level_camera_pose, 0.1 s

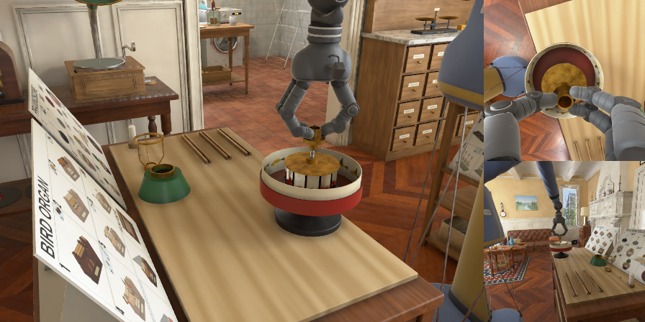R 143 288 749, -2 100 -1, -99 -2 -13, 16, tips 0 -21 159, 15 17 160, -15 17 160. Camera 493, 0 42 91, 100 0 0
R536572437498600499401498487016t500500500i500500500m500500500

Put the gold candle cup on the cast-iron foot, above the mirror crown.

R536573437498600500401498487001t500506498i500493497m500492496
